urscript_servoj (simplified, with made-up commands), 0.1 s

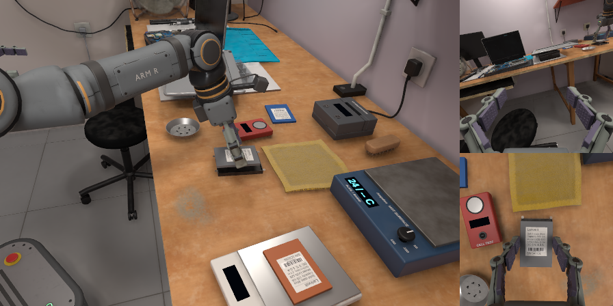R joints 14 25 77 12 -77 -141, 543 -440 42, 25 -23 -94, -68 -73 0, 63. L joints -22 32 75 151 -53 37, 431 295 63, 79 -61 -7, -61 -76 -21, 106. Torso joints 694. Camera 102 -772 455, 62 49 -61, 64 -77 3
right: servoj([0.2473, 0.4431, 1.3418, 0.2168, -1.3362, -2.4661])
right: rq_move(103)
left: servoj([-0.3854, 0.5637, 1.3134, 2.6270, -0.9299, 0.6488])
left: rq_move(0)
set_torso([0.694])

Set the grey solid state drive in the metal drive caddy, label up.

right: servoj([0.2622, 0.4310, 1.2904, 0.2060, -1.2997, -2.4773])
right: rq_move(126)
